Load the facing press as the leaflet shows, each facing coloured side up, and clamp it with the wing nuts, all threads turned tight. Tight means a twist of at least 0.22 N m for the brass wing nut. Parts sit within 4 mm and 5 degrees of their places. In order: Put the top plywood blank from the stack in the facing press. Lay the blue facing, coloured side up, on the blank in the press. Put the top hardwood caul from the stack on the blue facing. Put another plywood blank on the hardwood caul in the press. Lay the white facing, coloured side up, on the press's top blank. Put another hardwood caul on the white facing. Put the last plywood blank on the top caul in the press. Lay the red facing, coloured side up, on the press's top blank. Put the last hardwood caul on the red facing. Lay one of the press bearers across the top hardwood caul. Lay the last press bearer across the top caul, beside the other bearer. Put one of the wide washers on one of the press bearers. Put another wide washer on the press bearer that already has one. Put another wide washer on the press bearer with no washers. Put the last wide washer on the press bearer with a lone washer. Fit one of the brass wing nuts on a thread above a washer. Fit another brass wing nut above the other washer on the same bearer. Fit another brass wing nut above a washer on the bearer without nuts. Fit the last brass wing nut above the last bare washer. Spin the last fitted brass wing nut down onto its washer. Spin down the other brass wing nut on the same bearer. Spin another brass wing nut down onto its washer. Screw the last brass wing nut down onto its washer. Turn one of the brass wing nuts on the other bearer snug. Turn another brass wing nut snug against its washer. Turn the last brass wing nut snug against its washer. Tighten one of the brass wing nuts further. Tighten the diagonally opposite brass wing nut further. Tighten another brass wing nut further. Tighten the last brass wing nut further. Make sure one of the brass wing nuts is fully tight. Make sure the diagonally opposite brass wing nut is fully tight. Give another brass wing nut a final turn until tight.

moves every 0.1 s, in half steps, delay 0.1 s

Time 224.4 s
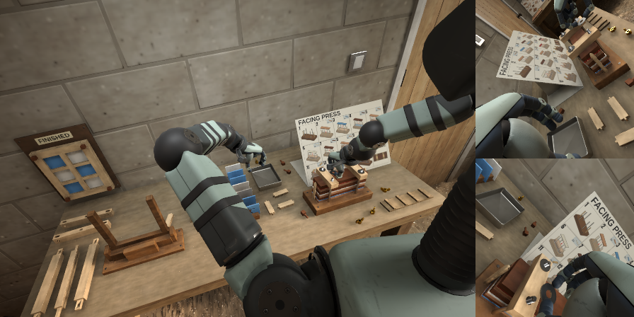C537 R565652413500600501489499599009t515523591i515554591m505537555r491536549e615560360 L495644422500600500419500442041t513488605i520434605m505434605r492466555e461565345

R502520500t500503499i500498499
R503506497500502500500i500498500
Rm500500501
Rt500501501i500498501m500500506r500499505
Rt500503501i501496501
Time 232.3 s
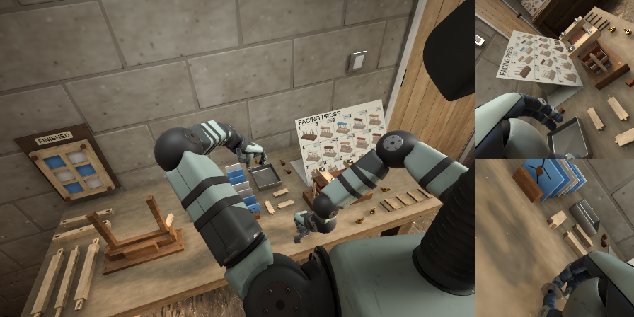C537 R533696386500600500471500596000t514531590i516542591m505536558r491535552e582595369 L495644422500600500419500442041t513488605i520434605m505434605r492466555e461565345

R501508498
hold
hold
hold
R500500502t500501500i500499500
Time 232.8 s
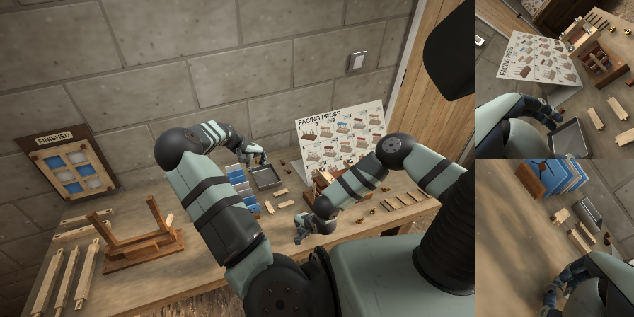C537 R533698386499600500471500596000t514531590i516542591m505536558r491535552e582596369 L495644422500600500419500442041t513488605i520434605m505434605r492466555e461565345

R499500504t500501500i500499500
R499498506t500499500i500501500
R498498507
R498498509t500498500i500502500
R498498507
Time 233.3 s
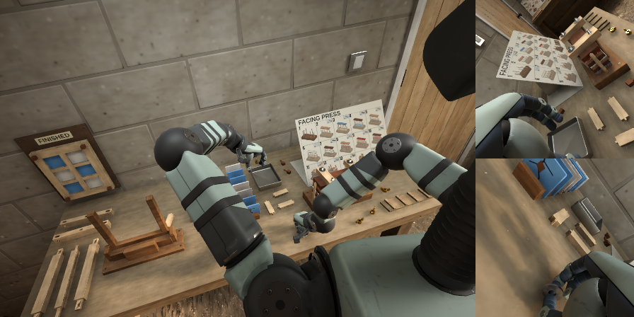C537 R532698388499600500471500596000t514530591i516543591m505536558r491535552e582596369 L495644422500600500419500442041t513488605i520434605m505434605r492466555e461565345

R499498504t500495500i499505500
Rt500492500i499511500m500500502r500499502
R500500498t500490501i498513500r500499503
Rt499490501i498513500
R500498498m500500503r500500502
